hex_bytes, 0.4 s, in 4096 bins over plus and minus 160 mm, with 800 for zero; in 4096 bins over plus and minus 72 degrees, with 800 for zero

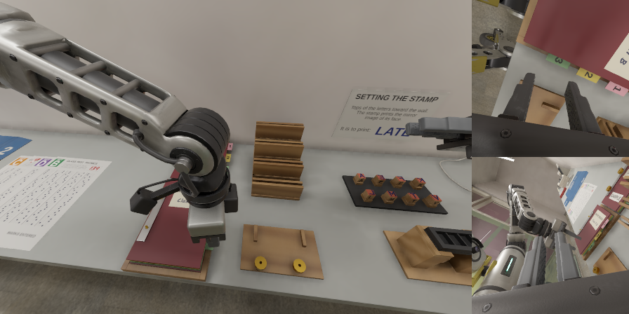R 300 156 246, -99 0 10, 7 77 64, 13. L -43 331 162, 0 100 0, -10 0 99, 38. Base. Head 4 42. Camera 429, 0 67 74, 100 0 0

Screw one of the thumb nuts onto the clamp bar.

800800800800800800E124A75F49247FD80B429A72800800800800800
